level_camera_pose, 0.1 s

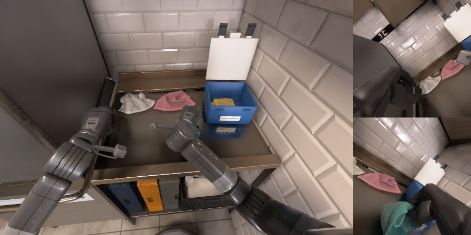R 51 498 471, 14 86 48, 25 -50 83, 4, tips 15 32 125, 22 52 126, 4 52 128, -12 47 122, -28 49 109. L -223 404 370, -1 79 62, 1 62 -79, 18, tips 15 -30 124, 21 -63 125, 4 -64 125, -12 -64 122, -28 -66 109. Base. Head -6 46. Camera 1476, 0 72 70, 100 0 0
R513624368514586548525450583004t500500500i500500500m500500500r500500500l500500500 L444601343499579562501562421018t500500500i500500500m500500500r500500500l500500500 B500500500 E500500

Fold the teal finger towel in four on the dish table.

R510627366519586547531449581000t504540481i497476489m502485492r499500499
